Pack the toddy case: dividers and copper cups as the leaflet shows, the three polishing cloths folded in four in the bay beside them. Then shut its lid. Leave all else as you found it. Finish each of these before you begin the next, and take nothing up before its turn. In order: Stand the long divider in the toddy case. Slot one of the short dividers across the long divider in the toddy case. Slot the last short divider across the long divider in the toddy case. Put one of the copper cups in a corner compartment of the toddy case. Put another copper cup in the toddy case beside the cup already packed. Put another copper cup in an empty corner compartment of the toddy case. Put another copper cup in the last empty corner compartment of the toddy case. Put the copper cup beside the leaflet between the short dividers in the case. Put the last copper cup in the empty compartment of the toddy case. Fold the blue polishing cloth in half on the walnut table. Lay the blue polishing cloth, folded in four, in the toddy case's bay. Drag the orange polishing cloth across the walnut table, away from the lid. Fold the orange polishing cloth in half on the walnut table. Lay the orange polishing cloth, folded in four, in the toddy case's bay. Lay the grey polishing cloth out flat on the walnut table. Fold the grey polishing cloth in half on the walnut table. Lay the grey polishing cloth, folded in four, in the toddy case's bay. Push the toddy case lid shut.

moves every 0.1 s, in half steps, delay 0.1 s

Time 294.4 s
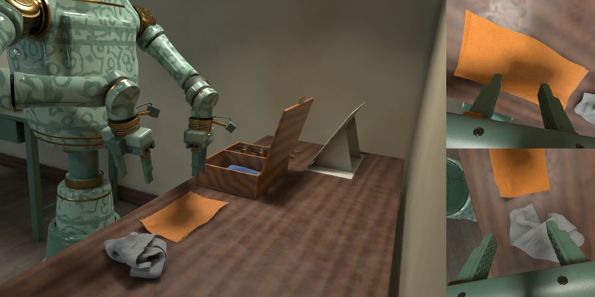C516 R455581462513596525590499456066e380523424 L490593509501600498470498405048e481541582

R499482489506500502500 L504490485504518501500
R499488492 L502492491502512501500
L501494496500506500500
R498496499
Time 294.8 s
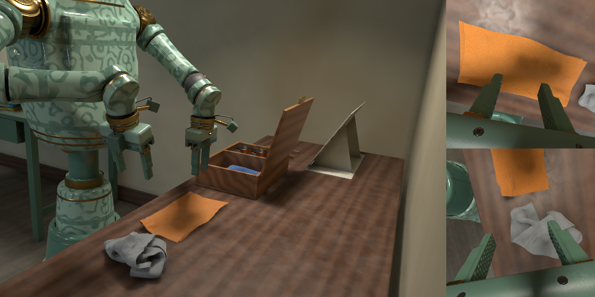C516 R455578460512595527590501456069e379521423 L490591507500600500460500408048e482539579

hold
hold
L493516502
L486536504
